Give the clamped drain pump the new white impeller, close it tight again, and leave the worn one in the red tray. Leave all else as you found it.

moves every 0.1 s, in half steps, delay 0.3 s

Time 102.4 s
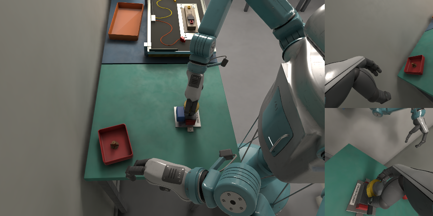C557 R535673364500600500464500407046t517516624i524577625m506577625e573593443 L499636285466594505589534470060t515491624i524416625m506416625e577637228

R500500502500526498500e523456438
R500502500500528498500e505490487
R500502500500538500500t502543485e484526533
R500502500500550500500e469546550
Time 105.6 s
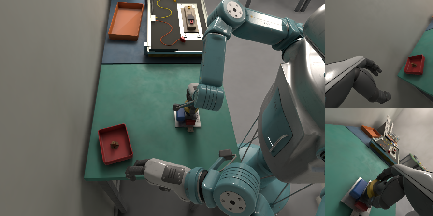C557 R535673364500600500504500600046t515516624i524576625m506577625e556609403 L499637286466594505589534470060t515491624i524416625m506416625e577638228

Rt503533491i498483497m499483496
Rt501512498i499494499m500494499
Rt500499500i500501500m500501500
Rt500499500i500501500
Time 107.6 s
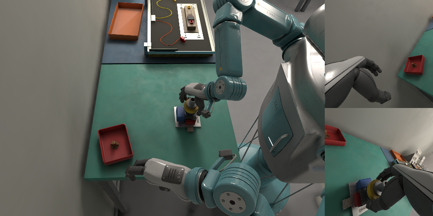C557 R535673364500600500430500571063t515508625i524586625m506586625e560599411 L499636286466594505589534470060t515491624i524416625m506416625e577637228

R500500500498398500500
R500500502498400500500e529522593
R500502502500402500500
R500500502500406500500
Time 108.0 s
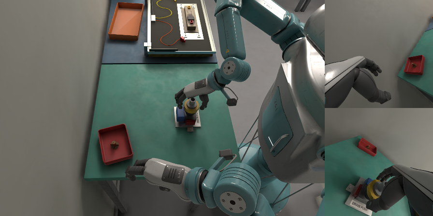C557 R535673364500600500400500495063t515508625i524586625m506586625e564601435 L499636286466594505589534470060t515491624i524416625m506416625e577637228

R498500501500412498500
R498500501500418500500
R498498500498422500500
R498498500500422500500e490554514
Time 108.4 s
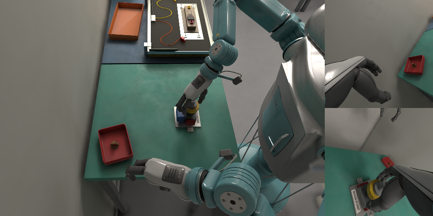C557 R535673364500600500422500438063t515508625i524586625m506586625e568605447 L499636286466594505589534470060t515491624i524416625m506416625e577637228

R498500500500418500500e476590505
R500502500500410500500
R500502500500414500500
R502498499500424502500
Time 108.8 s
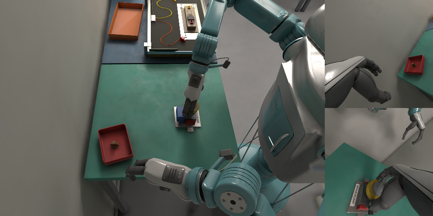C557 R535672364500600500476500403063t515508625i524586625m506586625e567618453 L499636286466594505589534470060t515491624i524416625m506416625e577637228

R502500499500450502500
R500500500500478500500
hold
Ri500499500m500499500
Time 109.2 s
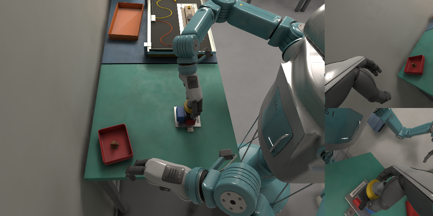C557 R535672364500600500525500403063t515508625i524586625m506586625e563627448 L499636285466594505589534470060t515491624i524416625m506416625e577637228

Rt500504500i500495500m500495500
hold
Rt500504500i500495500m500495500
Rt500504500i500495500m500495500
Rt500504500i500495500m500495500
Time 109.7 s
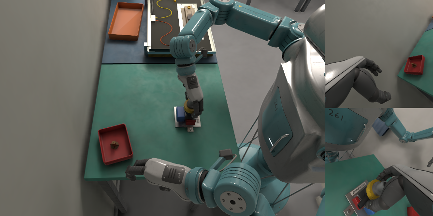C557 R535673364500600500530500405061t515508625i524584625m506584625e562628446 L499636286466594505589534470060t515491624i524416625m506416625e577637228

Rt500504500i500499500m500499500
Rt500509499i500495499m500495498
Rt501526495i499487498m500487496
Rt503540488i498480495m499480493
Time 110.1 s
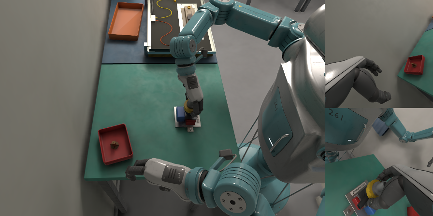C557 R535673364500600500530500405050t516514625i524578625m506578625e562628446 L499636286466594505589534470060t515491624i524416625m506416625e577637228

Rt503541487i498479496m499479494
R500500500500518500500t503542486i498477495m499477493
R500500500500542500500
R500500500500556500500m500478493
R498500501500558500500
R498500501500558500500e521466524
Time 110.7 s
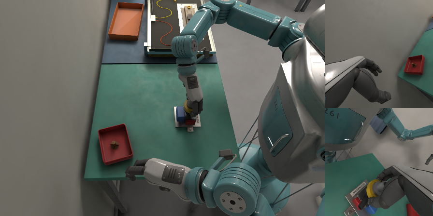C557 R535673364500600500516500401046t515516624i525576625m506577625e563626449 L499636286466594505589534470060t515491624i524416625m506416625e577637228

R498500501500560500500t507542486
R498500501500562500500
R498500501500562500500t511542486
R498500501500560500500
